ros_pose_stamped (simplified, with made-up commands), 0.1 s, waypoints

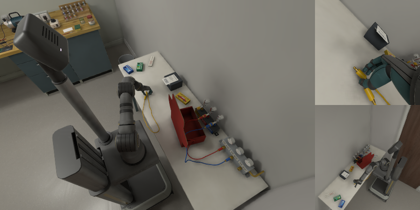R 336 452 13, 0 0 -100, 97 -24 0, 20, tips 13 23 104, 20 55 105, 5 56 105. Base. Camera 86 -365 1042, 22 54 -82, 89 -45 -6
pose: {position: {x: 0.3355, y: 0.4523, z: 0.0130}, orientation: {x: -0.787, y: -0.618, z: -0.001, w: 0.002}}
gripper: {position: 0.0196}
thumb: {thumb_x: 0.0128, thumb_y: 0.0231, thumb_z: 0.1040}
index: {index_x: 0.0198, index_y: 0.0551, index_z: 0.1051}
middle: {middle_x: 0.0051, middle_y: 0.0556, middle_z: 0.1048}
base: {forward: 0.0000, left: 0.0000, turn_left: 0.000}

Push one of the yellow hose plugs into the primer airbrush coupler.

pose: {position: {x: 0.3355, y: 0.4512, z: 0.0133}, orientation: {x: -0.787, y: -0.617, z: -0.001, w: 0.002}}
gripper: {position: 0.0201}
thumb: {thumb_x: 0.0128, thumb_y: 0.0227, thumb_z: 0.1041}
index: {index_x: 0.0198, index_y: 0.0555, index_z: 0.1060}
middle: {middle_x: 0.0051, middle_y: 0.0549, middle_z: 0.1044}
base: {forward: 0.0000, left: 0.0002, turn_left: 0.000}
